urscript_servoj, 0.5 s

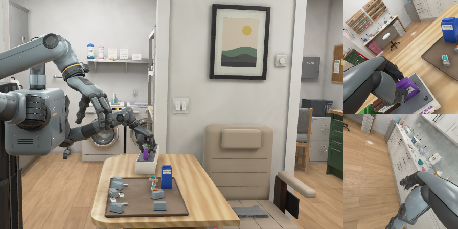R joints 93 145 -69 121 -81 81 -147, 349 -453 1261, 0 1 -100, 83 -56 0, 96, tips 17 -13 122, 29 106 123, 6 107 125, -18 107 121. L joints -10 45 14 127 47 -75 10, 487 395 983, 5 -3 -100, -99 9 -5, 18, tips 17 -29 123, 25 -64 125, 6 -64 125, -13 -42 57. Torso joints 697. Base. Camera 520 -1507 1424, 5 99 -13, 100 -5 3
servoj([1.6317, 2.5327, -1.2068, 2.1105, -1.4128, 1.4105, -2.5656]) # right
rq_move(0) # right
set_thumb([0.017, -0.013, 0.122]) # right
set_index([0.029, 0.106, 0.123]) # right
set_middle([0.006, 0.107, 0.125]) # right
set_ring([-0.018, 0.107, 0.121]) # right
servoj([-0.1761, 0.7800, 0.2373, 2.2175, 0.8119, -1.3174, 0.1812]) # left
rq_move(207) # left
set_thumb([0.017, -0.029, 0.123]) # left
set_index([0.025, -0.064, 0.125]) # left
set_middle([0.006, -0.064, 0.125]) # left
set_ring([-0.013, -0.042, 0.057]) # left
set_torso([0.697])
set_base([0.000, 0.000, 0.0000])

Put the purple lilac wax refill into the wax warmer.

servoj([1.6310, 2.5303, -1.2057, 2.1105, -1.4135, 1.4111, -2.5635]) # right
servoj([-0.1796, 0.7745, 0.2278, 2.2084, 0.8027, -1.3031, 0.1765]) # left
rq_move(204) # left
set_thumb([0.017, -0.028, 0.123]) # left
set_index([0.025, -0.065, 0.125]) # left
set_middle([0.006, -0.065, 0.125]) # left
set_ring([-0.014, -0.041, 0.057]) # left
set_base([0.000, 0.000, 0.0001])
